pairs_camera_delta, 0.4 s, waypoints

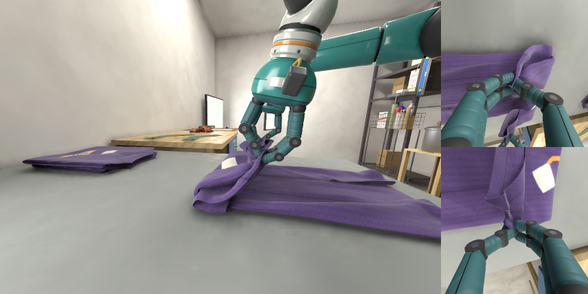R 138 -27 494, -20 95 22, -94 -25 23, 0, tips 0 -6 142, 12 7 144, -12 7 144. L 76 11 267, -16 91 38, -95 -25 20, 0, tips 0 5 142, 12 -7 144, -12 -7 144. Base. Head -28 10. Camera 167, 0 -98 -18

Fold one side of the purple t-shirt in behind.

R: position x=+1 y=+0 z=+0 rotation rx=+0.0 ry=+0.0 rz=+0.1 thumb thumb_x=+0 thumb_y=+23 thumb_z=-14 index index_x=+0 index_y=-20 index_z=-10 middle middle_x=+0 middle_y=-21 middle_z=-11 | L: position x=+1 y=+0 z=-1 rotation rx=+0.0 ry=+0.0 rz=+0.1 thumb thumb_x=+0 thumb_y=-23 thumb_z=-15 index index_x=+0 index_y=+20 index_z=-10 middle middle_x=+0 middle_y=+20 middle_z=-10 | base forward=-47 left=-56 turn_left=+0.2 | head pan=+0.1 tilt=+0.0
